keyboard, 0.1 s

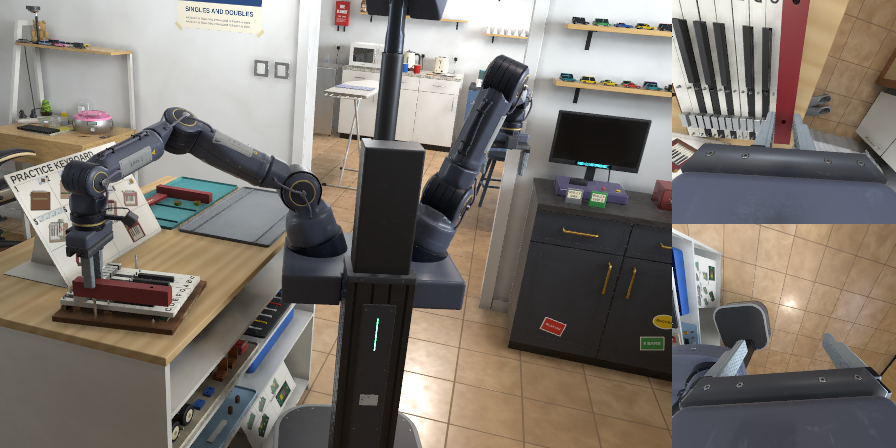R 549 435 1719, 0 100 0, 100 0 5, 110. L -478 584 1108, 0 100 0, -10 0 -100, 24. Base. Camera 1544, 3 35 93, 100 -8 0

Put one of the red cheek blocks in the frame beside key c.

L> f2 s1 x24
